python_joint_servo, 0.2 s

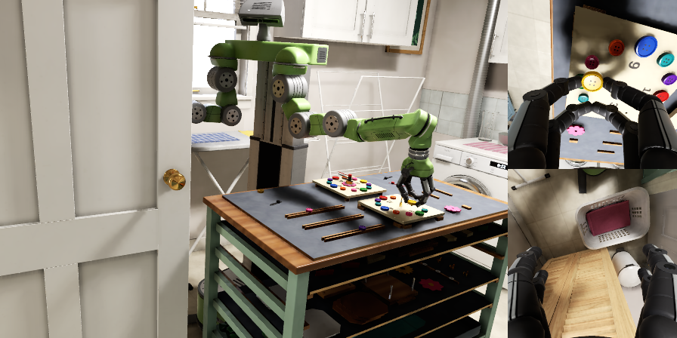R joints 20 -14 96 34 70 -159 -11, 477 -338 80, 0 0 -100, 49 87 0, 126, tips 18 -74 147, 18 74 147, -18 74 147, -18 -74 147. L joints 83 40 50 16 39 -134 50, 108 779 82, -19 2 -98, -7 -100 0, 22, tips 18 19 146, 18 -19 146, -18 -6 142, -18 6 142. Torso joints 689. Base. Camera 1427 1282 522, -71 -65 -27, -69 72 6
right.servo_j([0.346, -0.241, 1.680, 0.602, 1.219, -2.777, -0.184])
right.gripper.move(0.126)
right.move_thumb(0.018, -0.074, 0.147)
right.move_index(0.018, 0.074, 0.147)
right.move_middle(-0.018, 0.074, 0.147)
right.move_ring(-0.018, -0.074, 0.147)
left.servo_j([1.444, 0.705, 0.868, 0.272, 0.673, -2.342, 0.875])
left.gripper.move(0.022)
left.move_thumb(0.018, 0.019, 0.146)
left.move_index(0.018, -0.019, 0.146)
left.move_middle(-0.018, -0.006, 0.142)
left.move_ring(-0.018, 0.006, 0.142)
torso.move(0.689)
base.move(0.000, 0.000, 0.000)

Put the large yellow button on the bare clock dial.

left.servo_j([1.539, 0.598, 0.976, 0.308, 0.690, -2.374, 0.796])
left.gripper.move(0.007)
left.move_thumb(0.018, 0.006, 0.141)
left.move_index(0.018, -0.001, 0.139)
left.move_middle(-0.018, -0.002, 0.140)
left.move_ring(-0.018, 0.002, 0.140)
